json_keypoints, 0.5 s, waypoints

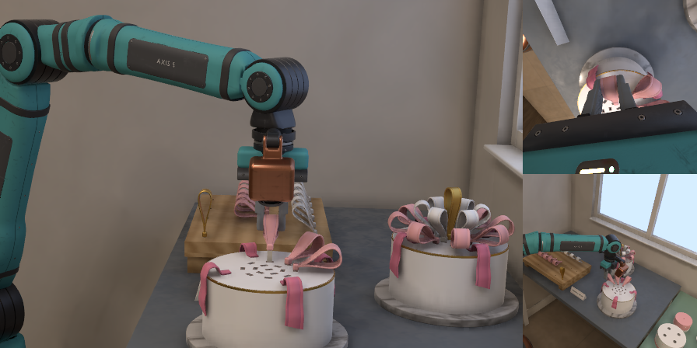R 503 -580 163, 0 0 -100, 94 -35 0, 23. Base. Camera 38 -1865 521, 32 93 -20, 95 -32 3
{"arm": {"points": [503.0, -579.9, 283.0, 483.1, -571.9, 163.0, 523.5, -587.1, 163.0]}, "base": [0.0, 0.0, 0.000]}

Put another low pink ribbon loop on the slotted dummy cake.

{"arm": {"points": [502.7, -579.7, 265.1, 484.2, -572.4, 145.1, 522.0, -586.6, 145.2]}, "base": [0.1, 0.0, 0.000]}
